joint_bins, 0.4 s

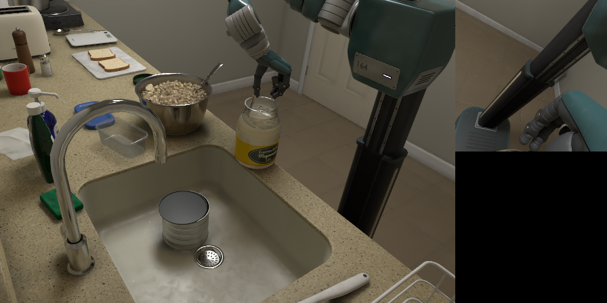R joints 118 66 -124 132 129 -84 -104, 263 -184 371, 0 0 -100, -94 35 0, 34, tips 15 6 125, 21 55 126, 4 55 126, -10 40 66, -21 39 59. Torso joints 819. Camera 942 525 824, -50 -66 -56, -82 57 7

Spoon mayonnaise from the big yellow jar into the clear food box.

129 128 130 130 124 126 125 92 128 128 128 128 128 128 128 128 128 128 128 128 128 128 128 128
